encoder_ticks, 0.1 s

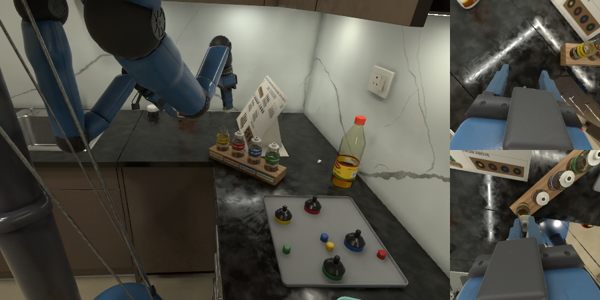R joints -32 47 69 -9 -110 49, 618 79 245, 16 -8 -98, -35 -94 1, 17. L joints 20 -6 130 12 -88 -16, 481 309 185, 61 0 -79, 0 -100 0, 66. Torso joints 776. Base. Camera -138 -650 616, 63 61 -48, 71 -70 5
1686,2579,2839,1944,794,2604,17,2270,1975,3531,2185,1047,1864,66,776,0,0,2048

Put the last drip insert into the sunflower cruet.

1677,2564,2795,1952,857,2620,13,2269,1975,3532,2184,1047,1865,66,776,0,0,2048
